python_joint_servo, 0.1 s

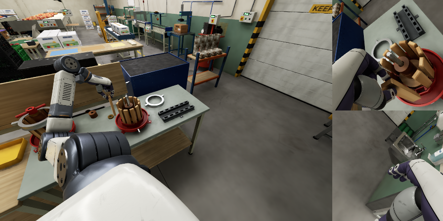R joints 112 67 -60 90 -96 106 -159, 491 -426 548, 0 0 -100, 100 0 0, 96, tips 15 -12 123, 21 106 124, 4 106 125, -13 107 122, -28 104 102. L joints -36 49 88 95 81 -103 -39, 207 680 264, 0 0 -100, -100 6 0, 1, tips 15 -36 124, 16 -57 125, 7 -45 63, -10 -42 56, -22 -42 51. Torso joints 732. Head 50 43. Camera 104 63 649, 48 56 -68, 76 -65 0
right.servo_j([1.956, 1.174, -1.048, 1.578, -1.672, 1.851, -2.778])
right.gripper.move(0.096)
right.move_thumb(0.015, -0.012, 0.123)
right.move_index(0.021, 0.106, 0.124)
right.move_middle(0.004, 0.106, 0.125)
right.move_ring(-0.013, 0.107, 0.122)
right.move_little(-0.028, 0.104, 0.102)
left.servo_j([-0.632, 0.863, 1.538, 1.652, 1.420, -1.795, -0.681])
left.gripper.move(0.001)
left.move_thumb(0.015, -0.036, 0.124)
left.move_index(0.016, -0.057, 0.125)
left.move_middle(0.007, -0.045, 0.063)
left.move_ring(-0.010, -0.042, 0.056)
left.move_little(-0.022, -0.042, 0.051)
torso.move(0.732)
head.move(0.865, 0.742)

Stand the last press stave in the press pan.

right.servo_j([1.957, 1.172, -1.049, 1.575, -1.674, 1.852, -2.779])
left.servo_j([-0.657, 0.834, 1.419, 1.633, 1.456, -1.685, -0.772])
left.gripper.move(0.000)
left.move_thumb(0.018, -0.051, 0.119)
left.move_index(0.018, -0.042, 0.120)
left.move_little(-0.021, -0.042, 0.051)
head.move(0.863, 0.742)
